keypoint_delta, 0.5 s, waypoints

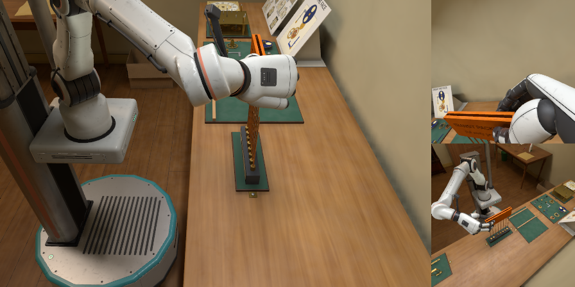R 118 393 686, 0 56 83, 100 -2 1, 15, tips 21 48 176, 33 85 178, 8 85 177, -15 61 79, -31 59 72. Base. Camera 743, 1 67 74, 100 -1 0

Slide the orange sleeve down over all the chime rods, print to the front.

R500678501515501501485502500t503535486i497481493m500482492r500500500l501500500 B500500500
